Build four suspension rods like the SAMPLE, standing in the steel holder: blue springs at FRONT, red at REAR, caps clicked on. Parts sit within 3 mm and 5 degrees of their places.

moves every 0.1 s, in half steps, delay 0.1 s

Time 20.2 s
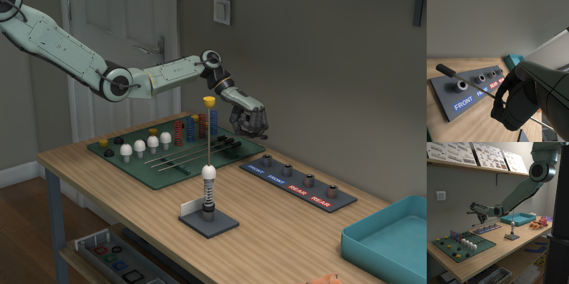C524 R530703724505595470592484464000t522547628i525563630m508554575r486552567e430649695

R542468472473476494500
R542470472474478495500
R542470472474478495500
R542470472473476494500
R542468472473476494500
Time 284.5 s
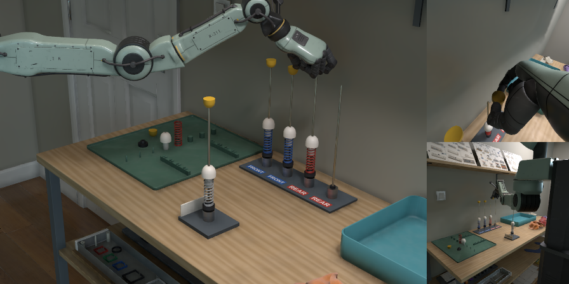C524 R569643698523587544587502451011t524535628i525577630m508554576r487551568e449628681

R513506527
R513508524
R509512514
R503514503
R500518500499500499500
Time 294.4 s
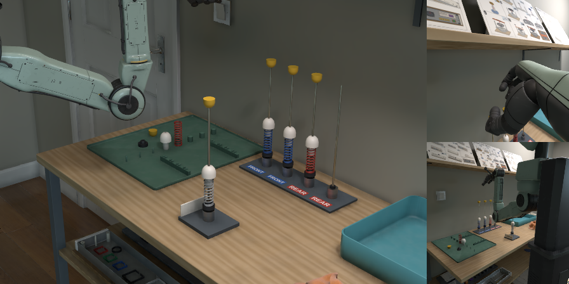C524 R503598723551565557586458471025t522525629i522587630m508552589r487548579e440662694

B500500436
B500500435
B500500433
B500500432
B500500431
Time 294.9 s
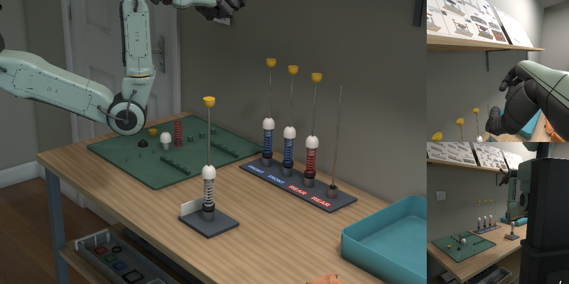C524 R512598679563565543576458451025t522525629i522587630m508552589r487548579e444662666

R500500498 B500500431
B500500431
B500500431
B500500431
B500500432
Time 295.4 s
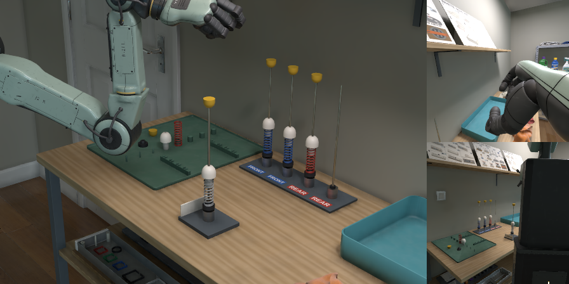C524 R511598635572565526562458434025t522525629i522587630m508552589r487548579e441662635

B500500434
B500500435
B500500437
B500500439
R501498502 B500500441
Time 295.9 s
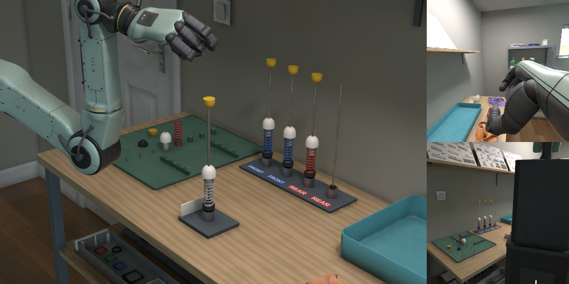C524 R495598586576565505541458419025t522525629i522587630m508552589r487548579e430662609

B500500444
B500500448
B500500451
B500500454
B500500457
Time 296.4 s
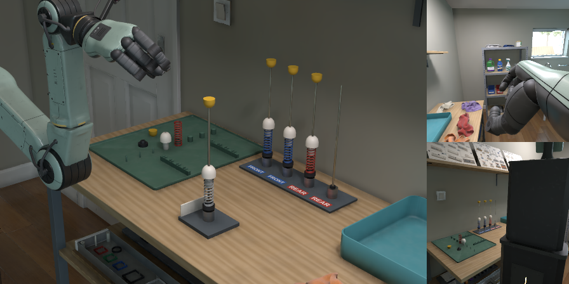C524 R475598553575565489523458412025t522525629i522587630m508552589r487548579e416662589

B500500461
R501500502 B500500466
B500500470
B500500474
B500500479
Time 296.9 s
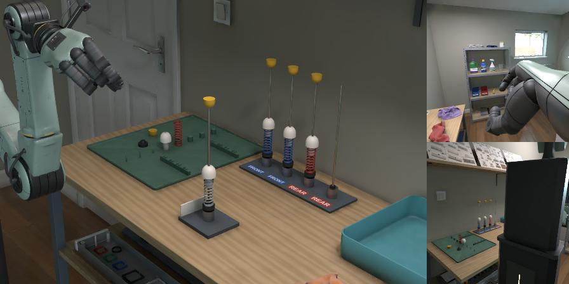C524 R458598533573565478510458410025t522525629i522587630m508552589r487548579e405662578

B500500484
R503500503 B500500488
B500500493
B501500497
B505500500
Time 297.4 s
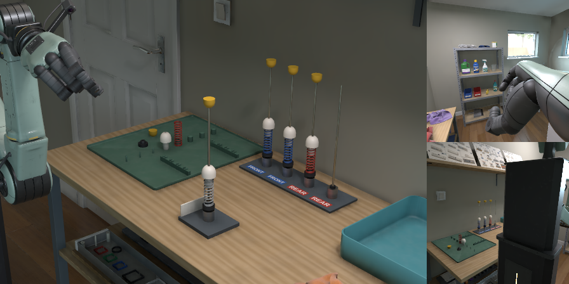C524 R450598526572565474505458409025t522525629i522587630m508552589r487548579e400662574

B513500500
B523500500
B532500501
B539500501
B545500500
